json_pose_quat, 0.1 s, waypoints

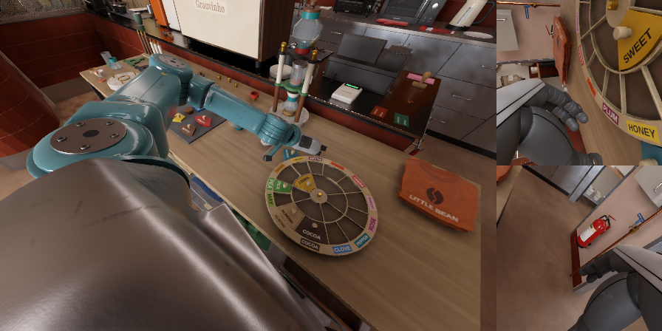R 328 -460 202, 0 0 -100, 94 -34 0, 96, tips 15 -12 123, 21 106 124, 4 106 125. L 549 264 89, 64 34 -69, -48 88 0, 41, tips 15 -20 124, 24 -77 126, 6 -77 125. Base. Head 52 52. Camera 113 59 522, 39 49 -78, 78 -62 0
{"right": {"position": [0.328, -0.460, 0.202], "rotation": [0.001, -0.819, -0.574, 0.001], "gripper": 0.096, "thumb": [0.015, -0.012, 0.123], "index": [0.021, 0.106, 0.124], "middle": [0.004, 0.106, 0.125]}, "left": {"position": [0.549, 0.264, 0.089], "rotation": [0.384, -0.226, 0.890, 0.096], "gripper": 0.041, "thumb": [0.015, -0.020, 0.124], "index": [0.024, -0.077, 0.126], "middle": [0.006, -0.077, 0.125]}, "base": [0.000, 0.000, 0.000], "head": [0.902, 0.901]}

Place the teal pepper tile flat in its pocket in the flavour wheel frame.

{"right": {"position": [0.327, -0.460, 0.202]}, "left": {"position": [0.549, 0.270, 0.084], "rotation": [0.328, -0.260, 0.904, 0.081], "gripper": 0.037, "thumb": [0.015, -0.019, 0.124], "index": [0.024, -0.075, 0.126], "middle": [0.006, -0.076, 0.125]}, "head": [0.898, 0.901]}
